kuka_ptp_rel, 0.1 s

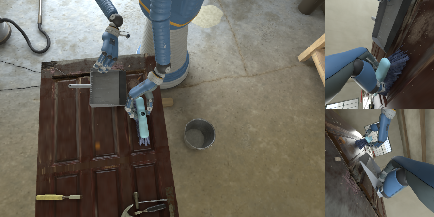R joints 32 29 114 111 -24 50 -149, 703 -14 893, 74 -11 -67, 52 72 46, 0, tips 26 61 196, 36 84 198, 7 88 200, -22 81 193. L joints 116 -9 -15 106 -15 47 -33, 779 366 911, 49 49 -72, -70 71 0, 48, tips 26 -37 199, 37 -110 200, 7 -112 200, -22 -113 194. Torso joints 355. Camera 1079 650 2160, -30 -15 -94, -60 80 6

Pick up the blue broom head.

L: GRIP(45.2)
L: SET_thumb({thumb_x 0.0, thumb_y 1.9, thumb_z 0.0})
L: SET_index({index_x 0.0, index_y -2.2, index_z 0.0})
L: SET_middle({middle_x 0.0, middle_y 1.6, middle_z 0.0})
L: SET_ring({ring_x 0.0, ring_y 1.6, ring_z 0.0})
